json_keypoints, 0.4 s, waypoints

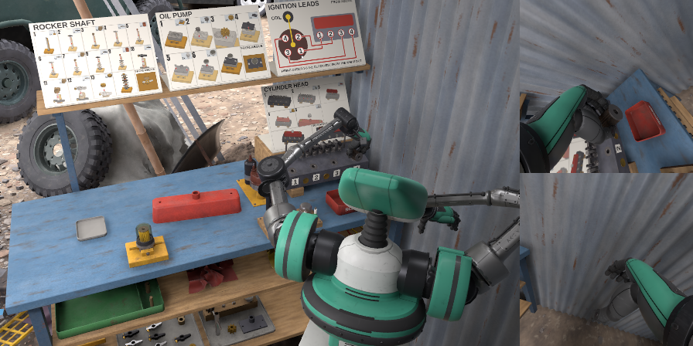R 370 -157 240, 34 0 -94, 58 -79 20, 76, tips 15 1 125, 21 92 125, 4 93 125, -13 92 121, -28 92 108. L 667 161 287, 21 24 -95, -76 65 0, 30, tips 15 -23 124, 21 -68 125, 4 -69 125, -13 -66 122, -28 -65 109. Base. Camera -1014 -94 1186, 80 31 -51, 36 -93 0
{"right": {"points": [329.9, -157.0, 352.6, 342.3, -118.8, 229.8, 398.0, -194.5, 249.3], "thumb": [14.8, 1.3, 124.6], "index": [20.8, 92.2, 125.1], "middle": [4.2, 92.5, 124.9], "ring": [-12.7, 92.2, 121.4], "little": [-27.7, 92.3, 108.1]}, "left": {"points": [642.3, 132.3, 400.6, 648.2, 177.2, 286.7, 686.4, 144.5, 286.9], "thumb": [14.5, -23.3, 124.2], "index": [20.6, -68.2, 125.2], "middle": [3.8, -68.8, 125.2], "ring": [-12.9, -65.6, 122.0], "little": [-28.0, -65.2, 109.0]}, "base": [0.0, 0.0, 0.000]}

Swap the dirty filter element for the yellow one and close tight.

{"right": {"points": [329.4, -154.6, 353.1, 341.9, -116.6, 230.1, 397.6, -192.4, 250.0], "thumb": [14.6, 1.4, 124.3], "index": [20.6, 92.4, 125.5], "middle": [4.1, 93.0, 125.0], "little": [-27.8, 93.0, 107.4]}, "left": {"points": [695.4, 148.6, 251.9, 707.3, 188.2, 137.8, 734.0, 164.4, 138.0], "thumb": [14.2, -37.7, 120.7], "index": [20.7, -60.8, 123.4], "middle": [4.0, -64.9, 124.0], "ring": [-12.6, -63.2, 121.2], "little": [-27.9, -65.2, 109.0]}, "base": [-0.1, 0.2, 0.000]}
